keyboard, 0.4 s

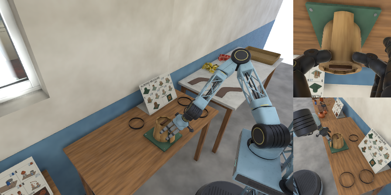R 214 969 944, -34 88 34, -70 1 -72, 41, tips 0 -34 158, 30 95 176, 0 31 160, -30 104 173. Base. Camera 1130, 1 59 81, 100 -2 0

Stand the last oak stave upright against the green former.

> a8 f5 w7 i4 j3 x15 thumb 0 -1 1 middle 0 2 1
